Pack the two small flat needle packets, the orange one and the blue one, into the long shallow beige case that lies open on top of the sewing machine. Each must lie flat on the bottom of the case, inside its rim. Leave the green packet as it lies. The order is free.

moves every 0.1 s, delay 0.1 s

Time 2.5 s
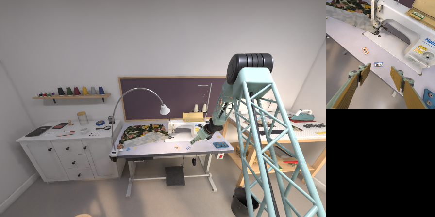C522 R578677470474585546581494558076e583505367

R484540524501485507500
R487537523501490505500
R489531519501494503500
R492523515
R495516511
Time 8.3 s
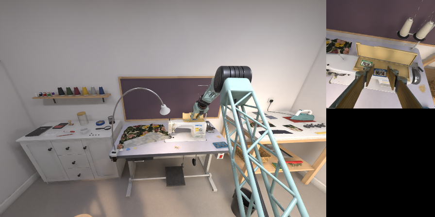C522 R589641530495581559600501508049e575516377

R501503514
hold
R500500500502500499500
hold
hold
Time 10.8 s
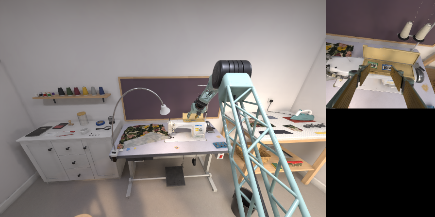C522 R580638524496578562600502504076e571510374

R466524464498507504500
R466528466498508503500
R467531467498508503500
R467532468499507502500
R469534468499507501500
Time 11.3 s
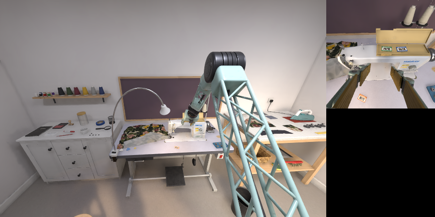C522 R563651506500578562599508489076e559503369

R471537468498507500500
R474538468498507499500
R475538471498507498500
R475540472498507497500
R478541476499507496500
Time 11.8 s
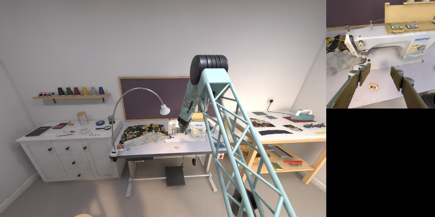C522 R547669492509579561597507477076e545506371

R480541481499507496500
R484540487499506496500
R488539492499505497500
R492536496499503498500
R495531500499502498500
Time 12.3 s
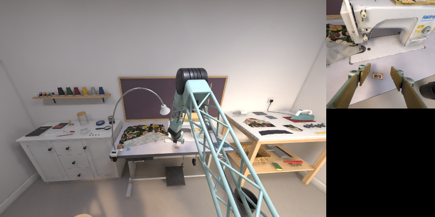C522 R538690484520578559594501467076e531518379

R498526503
R500520504
R501509503
R500503501
hold
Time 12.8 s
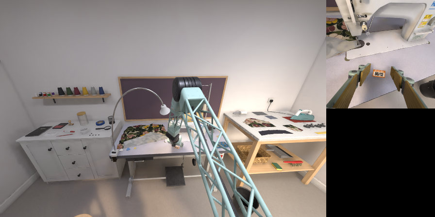C522 R537700485522579558594500465076e528528384

hold
R500506501500500500488
R499511501
R498512502
R499507501
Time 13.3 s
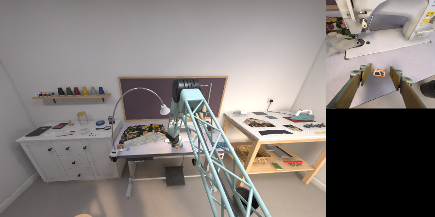C522 R537703486522579558594500465064e528530385

R500505500
R500504500
hold
hold
R500501500500499500480
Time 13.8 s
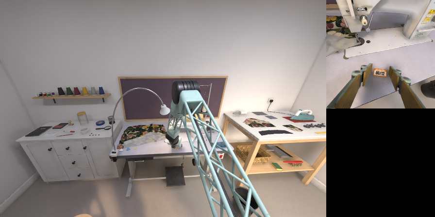C522 R537705486522579558594500465064e527532387

hold
hold
hold
hold
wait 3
R502488500
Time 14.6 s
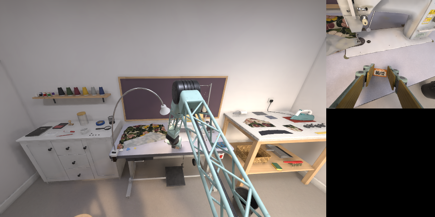C522 R537705486521579558594500466049e528532387

R504475501
R509462504500500501500
R514458508501499502500
R520456510500497503500
R525455512499495504500
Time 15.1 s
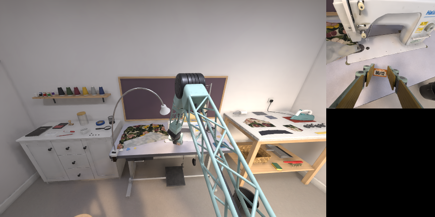C522 R541692487520578559594501467049e532522381

R530457515499494504500
R532459517499493504500
R534461518500493503500
R536464518500493503500
R536464519500493502500
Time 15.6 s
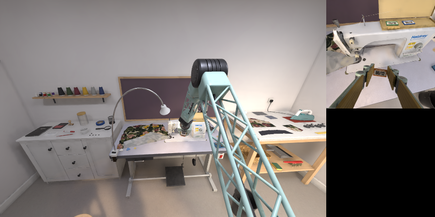C522 R556670495509580559597506477049e549508373

R536466520500493501500
R536467522500493500500
R537468526500493500500
R539472525500493499500
R538472531501493499500
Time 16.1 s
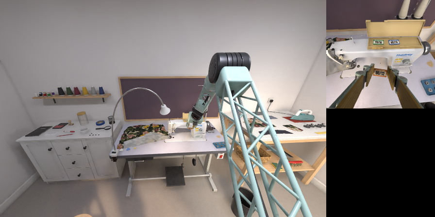C522 R576653504500581559599507490049e566504369

R536478531501492498500
R536482533502492497500
R534488535503493497500
R531492535503495497500
R527498534504497497500
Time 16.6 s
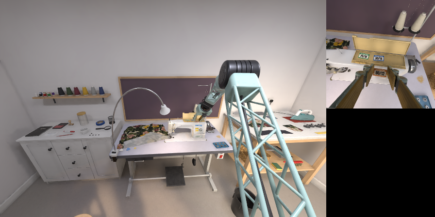C522 R595642520495582558600503504049e579512373

R523502531505499498500
R517504526505500499500
R511504520
R506503512
hold
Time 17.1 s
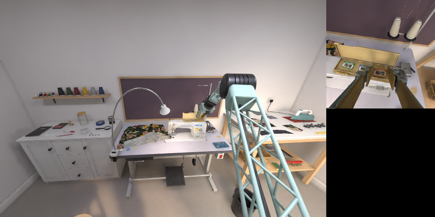C522 R607642535495580560600501507049e585525380

hold
hold
R499506500
R499511501
R500512502
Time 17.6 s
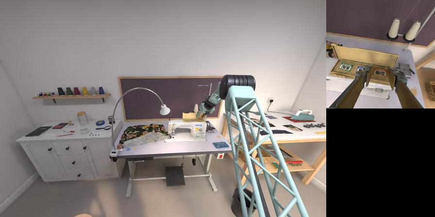C522 R607643536496579561600500507049e585526381

R500509501
R500504500
R500503500500500499510
R500501500500500499508
hold
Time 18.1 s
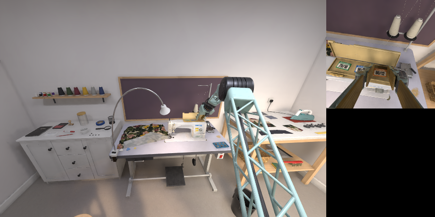C522 R607647537496579561600500507049e585528382

R500500500
hold
hold
R500489496
R500478492500500500540
R501468484500500500540
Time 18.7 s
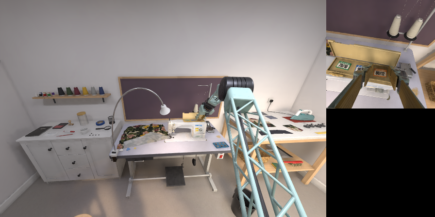C522 R607646536496579561600500507057e585527381

R501466478499501500540
R501466470499501501540
R500466466498501501540
R501472467497501500540
R500476470497500500540
